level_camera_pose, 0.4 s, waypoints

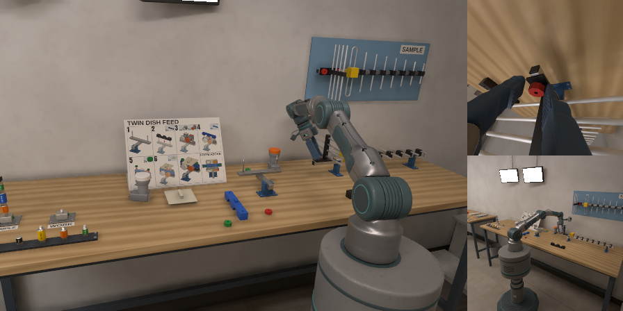R 438 532 1599, 50 85 -18, 34 0 94, 37. Base. Camera 631, 2 33 94, 100 -5 0
R609633650550585482534500594037 B500500500

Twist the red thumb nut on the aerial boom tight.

R606632649549585519464500593036
